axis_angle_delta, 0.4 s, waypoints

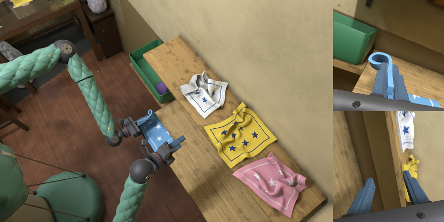R 802 -312 1123, 94 14 -31, 31 4 95, 50. L 786 -35 872, 100 1 0, 1 -99 15, 6. Base. Camera 595 -554 2079, 23 37 -90, 84 -55 -2

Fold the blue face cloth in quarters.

right position: 0.0 0.0 0.0
left position: 0.0 -2.3 0.3; rotation: 1.00 0.02 0.00 16.0; gripper: 0.5
base: 0.0 0.0 0.0
